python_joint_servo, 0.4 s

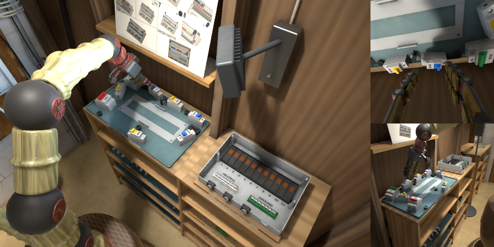R joints -26 6 27 82 -23 46 50, 669 228 128, 44 -10 -89, 19 98 -2, 55. Torso joints 12. Base. Camera 65 -386 919, 51 35 -79, 55 -84 -1
arm.servo_j([-0.458, 0.101, 0.463, 1.432, -0.404, 0.806, 0.878])
arm.gripper.move(0.055)
torso.move(0.012)
base.move(0.000, 0.000, 0.000)

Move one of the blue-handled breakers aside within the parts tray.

arm.servo_j([-0.462, 0.116, 0.469, 1.420, -0.414, 0.791, 0.906])
